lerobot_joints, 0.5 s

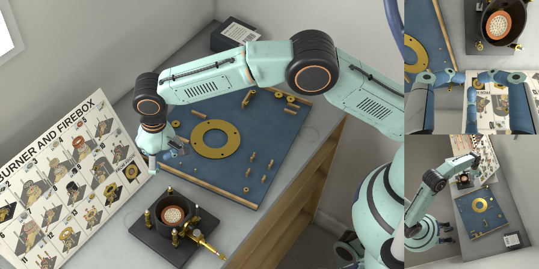R joints -35 46 64 -4 66 -24, 519 358 147, 0 -1 -100, 50 87 -1, 24, tips 0 -20 133, 17 10 133, -17 10 133. Torso joints 308. Base. Camera -48 901 1229, 39 -49 -78, -79 -61 0
{"j1.pos": -34.6, "j2.pos": 45.8, "j3.pos": 64.0, "j4.pos": -3.5, "j5.pos": 66.1, "j6.pos": -24.3, "grip.pos": 17, "thumb_x.pos": 0.0, "thumb_y.pos": -20.3, "thumb_z.pos": 132.5, "index_x.pos": 17.4, "index_y.pos": 10.1, "index_z.pos": 132.9, "middle_x.pos": -17.5, "middle_y.pos": 10.2, "middle_z.pos": 132.8, "t1.pos": 307.6, "forward.pos": 0.0, "left.pos": 0.0, "turn_left.pos": 0.0}

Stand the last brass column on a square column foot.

{"j1.pos": -25.2, "j2.pos": 55.5, "j3.pos": 47.6, "j4.pos": -2.7, "j5.pos": 71.6, "j6.pos": -34.3, "grip.pos": 17, "thumb_x.pos": 0.0, "thumb_y.pos": -20.0, "thumb_z.pos": 133.2, "index_x.pos": 17.3, "index_y.pos": 10.0, "index_z.pos": 132.8, "middle_x.pos": -18.2, "middle_y.pos": 10.2, "middle_z.pos": 132.7, "t1.pos": 307.6, "forward.pos": 0.1, "left.pos": 0.0, "turn_left.pos": 0.0}
